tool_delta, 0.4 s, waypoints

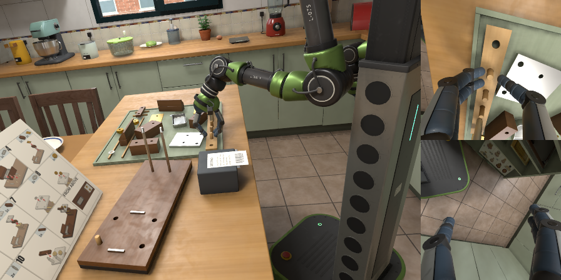R 493 530 1153, -25 91 34, -54 -42 73, 126, tips 0 -75 146, 12 74 147, -12 74 147. L -55 483 960, 0 100 0, -100 0 -8, 21, tips 0 20 145, 12 -18 147, -12 -18 146. Base. Camera 1386, -5 47 88, 99 11 0

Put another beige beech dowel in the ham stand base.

R501500500i500500500m500500500 L500500501500500500492t500496500i500506499m500504500 B500500500
